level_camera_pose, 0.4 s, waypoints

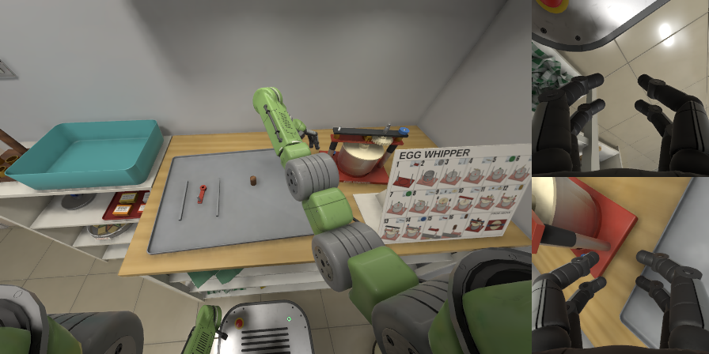R 165 492 536, 63 77 -10, -70 51 -51, 44, tips 18 -33 147, 18 27 146, -18 28 147, -18 -27 147. L -261 1075 3, -23 97 -11, -45 -21 -87, 40, tips 18 28 147, 18 -28 147, -18 -28 147, -18 28 147. Base. Camera 1445, 0 77 64, 100 0 0
R541623384563577490430551449044t500500500i500500500m500500500r500500500 L435769251477597489455479413040t500500500i500500500m500500500r500500500 B500500500

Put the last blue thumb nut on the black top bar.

R539624386544590494410544503037t500506499m500499500 Lr500501500
